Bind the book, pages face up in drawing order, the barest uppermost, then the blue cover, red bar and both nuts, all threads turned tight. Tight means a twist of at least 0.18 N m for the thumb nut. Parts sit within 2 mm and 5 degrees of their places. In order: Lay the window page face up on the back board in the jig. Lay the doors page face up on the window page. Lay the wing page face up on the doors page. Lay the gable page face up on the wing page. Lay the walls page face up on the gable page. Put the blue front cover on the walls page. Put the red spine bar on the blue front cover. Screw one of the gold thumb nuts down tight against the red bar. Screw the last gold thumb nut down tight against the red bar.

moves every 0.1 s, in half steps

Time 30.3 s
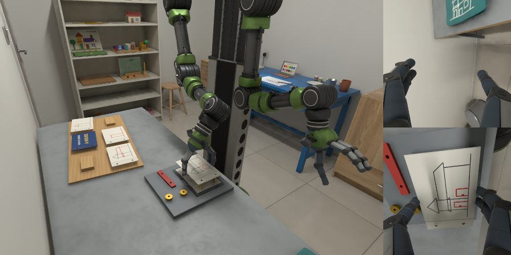C527 R510633431500600500583500555106t500438646i512561647m488561647e498569523 L612601384532558425477581553120t500569646i512432647m488432647e564582491

R500512510
R498516510
R498514506
R498508502
R498504498
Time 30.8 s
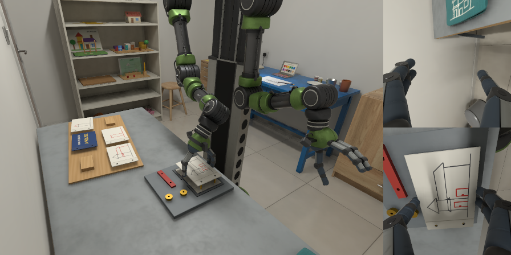C527 R510636432500600500583500555106t500438646i512561647m488561647e497569524 L612601384532558425477581553120t500569646i512432647m488432647e564582491

R502502498
R504502500
R504502504
R502500506
R500502506
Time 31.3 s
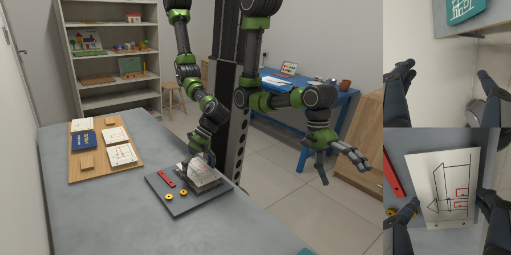C527 R510637432500600500583500555106t500438646i512561647m488561647e498569523 L612601384532558425477581553120t500569646i512432647m488432647e564582491

R498502504
hold
hold
hold
R500508502
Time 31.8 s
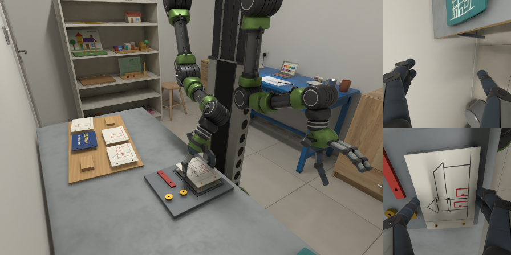C527 R510637432501600500583500555106t500438646i512561647m488561647e498569523 L612601384532558425477581553120t500569646i512432647m488432647e564582491

R500516502
R500524502
R500524504
R500520502
R500514504
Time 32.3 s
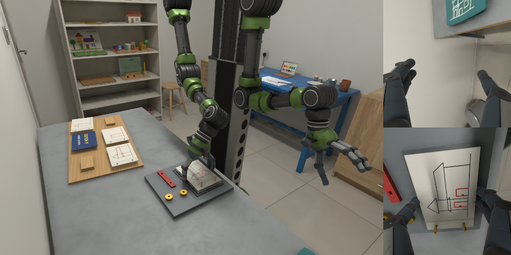C527 R510641432500600500583500555106t500438646i512561647m488561647e498568523 L612601384532558425477581553120t500569646i512432647m488432647e564582491

R500508502
R500504502t500506501i500496501m500495501
Rt500502500i500499500m500498500
Rt500499500i500501500m500501500
Rt500498500i500502500m500502500
Rt500497500i500503500m500503500
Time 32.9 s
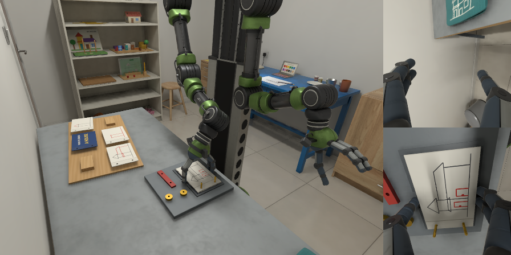C527 R510643432500600500583500555111t500435645i512563647m488563647e498568522 L612601384532558425477581553120t500569646i512432647m488432647e564582491

Rt500497500i500503500m500503500
hold
Rm500502500
R500494502i500501500
R500480504
R494460504t500497500i500503500m500503500
R473444513
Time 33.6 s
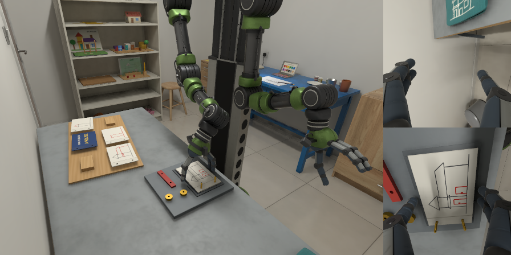C527 R510639432501600499583500555119t500432645i512567647m488568646e498569523 L612601384532558425477581553120t500569646i512432647m488432647e564582491

R445436525m500502500
R414450538500502500500
R390468545500504500500
R376488552500506500500
R370496552500506502500
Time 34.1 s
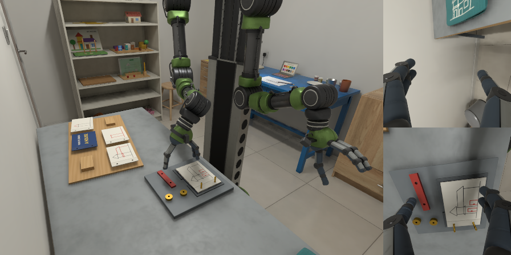C527 R491632439501600499585499553121t500430645i512568647m488569646e490575533 L612601384532558425477581553120t500569646i512432647m488432647e564582491

R368500554500506502500
R368500554500506502500
R370502554500506500500
R370502554500506500500
R370502554500506502500
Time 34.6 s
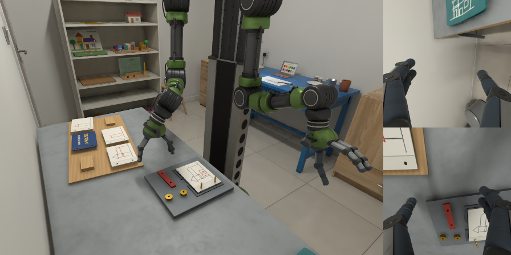C527 R467632449501600500586499550121t500430645i512568647m488569646e482579544 L612601384532558425477581553120t500569646i512432647m488432647e564582491

R370500554500506502500
R370502554500506502500
R370500554500506502500
R374502552500506502500
R384500548500506502500
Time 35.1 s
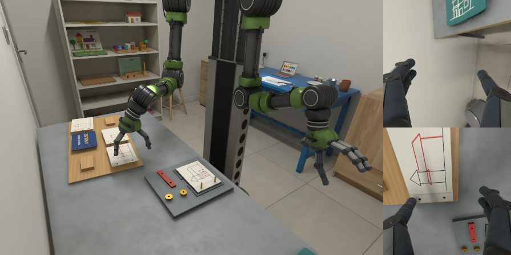C527 R439632460500600500589500546121t500430645i512568647m488569646e478580551 L612601384532558425477581553120t500569646i512432647m488432647e564582491

R404500541
R427500531500504500500
R455500520
hold
hold
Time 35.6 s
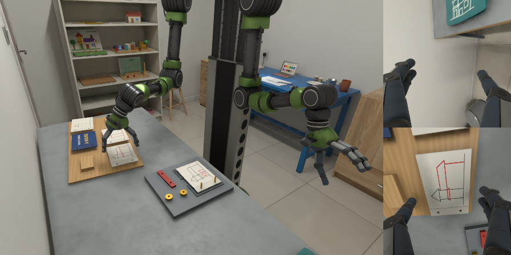C527 R427633464501600500590500544121t500430645i512568647m488569646e475580552 L612601384532558425477581553120t500569646i512432647m488432647e564582491

hold
hold
R500514506500500502500
R498528508
R498540508
R500542506
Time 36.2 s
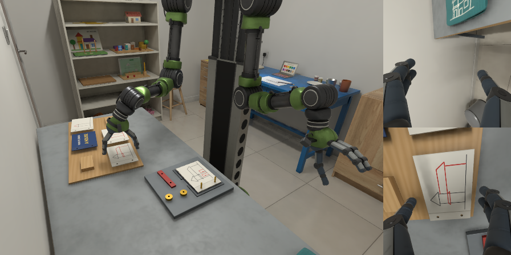C527 R426637465500600500590500544121t500430645i512568647m488569646e476581553 L612601384532558425477581553120t500569646i512432647m488432647e564582491

R500538504
R500530504
R500520504500498500500
hold
hold
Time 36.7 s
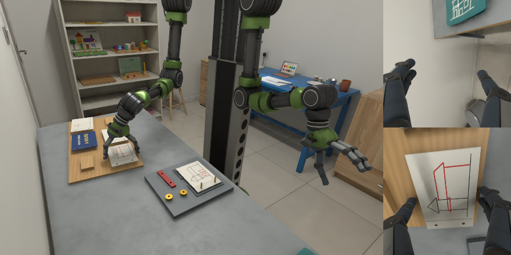C527 R426642465500600500589500545121t500430645i512568647m488569646e476581553 L612601384532558425477581553120t500569646i512432647m488432647e564582491

R500500502500500500500t500505500i500496500m500495500
R500498502t500513500i500488500m500487500
Ri500488500
Rt500503500i500499500m500498500
Rt500505502i500498501m500498501
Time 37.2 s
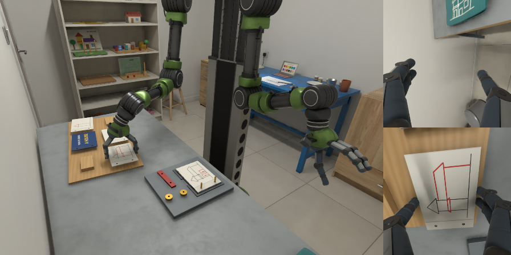C527 R426642465500600500589500545108t500437645i512562646m488562646e476581553 L612601384532558425477581553120t500569646i512432647m488432647e564582491

Rt500509503i500495502m500495502
Rt500508502m500493502
Rt500509501i500492501m500491501
Rt500508501m500491501
Ri500492501
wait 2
R500482502
